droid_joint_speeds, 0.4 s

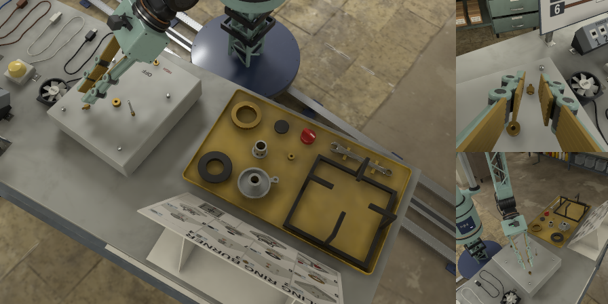R joints -19 44 136 40 -50 5, 771 78 927, 71 -27 -65, -41 -91 -7, 24. Torso joints 149. Camera 1026 701 1833, -34 -26 -90, -64 77 2

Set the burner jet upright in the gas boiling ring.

[0.01, 0.12, -0.01, -0.08, -0.17, -0.04, 0.86, 0.000]
